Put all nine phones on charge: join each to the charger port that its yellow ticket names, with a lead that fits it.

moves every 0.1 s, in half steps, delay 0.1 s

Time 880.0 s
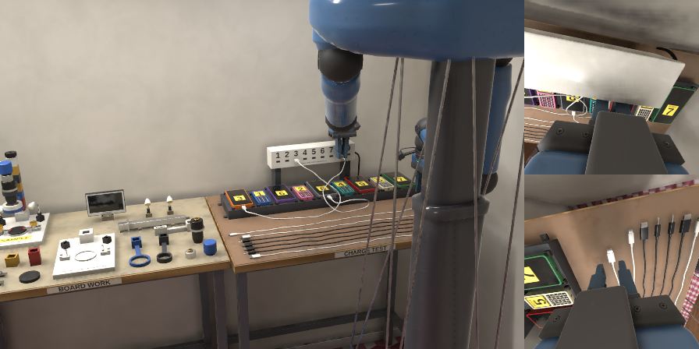C520 R637683693500600500524500403026e654641617 L574665743500600500597500523015e560607664

L501498495
hold
hold
hold
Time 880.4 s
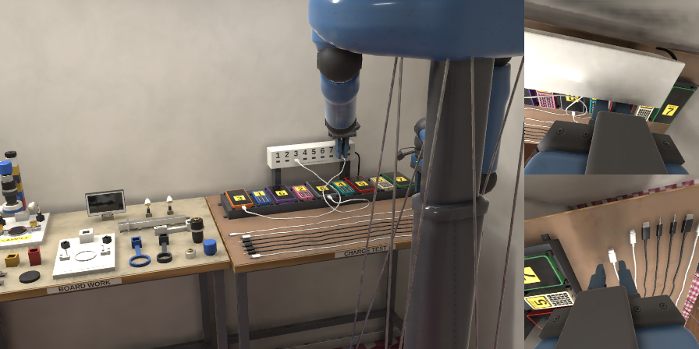C520 R637683693501600500524500403026e653641617 L574665743500600501597500523015e560607664

L501498495500500500511
hold
hold
hold
hold
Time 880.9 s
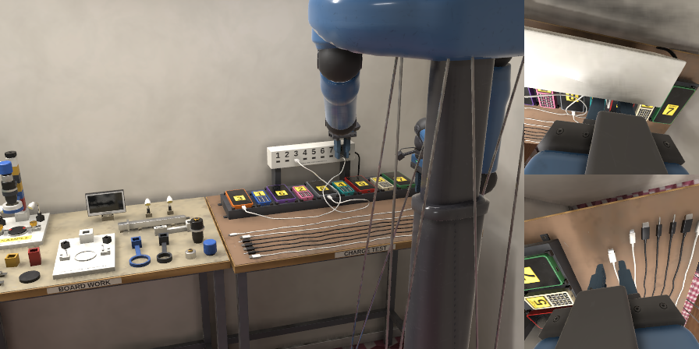C520 R637683693500600500524500403026e654641616 L574665742500600501597500523026e560607663

hold
hold
hold
hold
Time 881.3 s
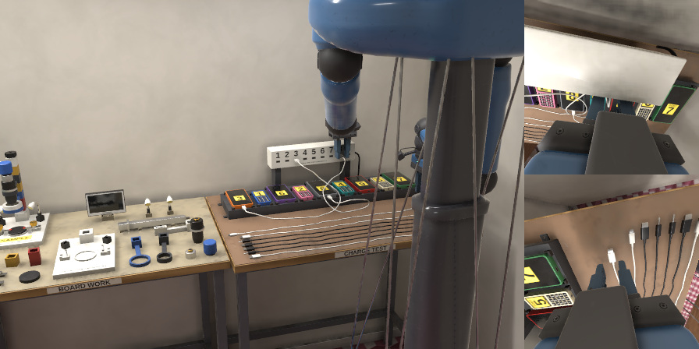C520 R637683693500600500524500403026e654641616 L574665742500600501597500523026e560607663

hold
hold
L505474485500496500495
L508454467500490500500
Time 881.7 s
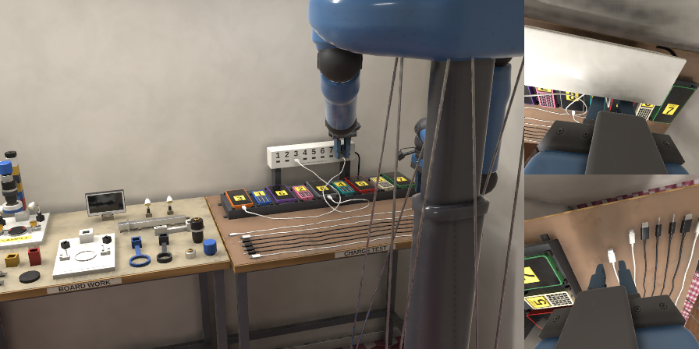C520 R637683693500600500524500403026e654641617 L575662741500600501597500524026e561609662

L514468434500480500500
L517494406497472499500
L496514398497468499500
L467524405498466501500
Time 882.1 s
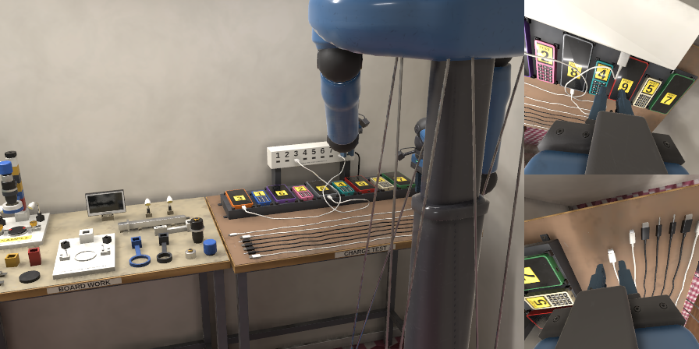C520 R637683693500600500524500403026e654641617 L576659724500600501591499542021e560622648

L438530423498466501500
L418534439499466498500
L408532447499466498500
L405528449498466501500
